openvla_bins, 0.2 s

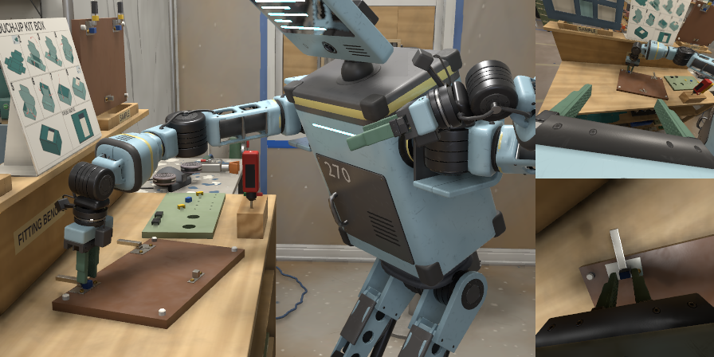R -384 203 1452, -12 95 28, 34 -23 91, 24. L 156 -69 1113, -87 30 40, 34 -22 91, 110. Base. Camera 600, 0 -97 -24

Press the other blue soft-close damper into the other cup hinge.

130 114 137 128 128 128 60 128 128 128 128 128 128 255 128 128 128
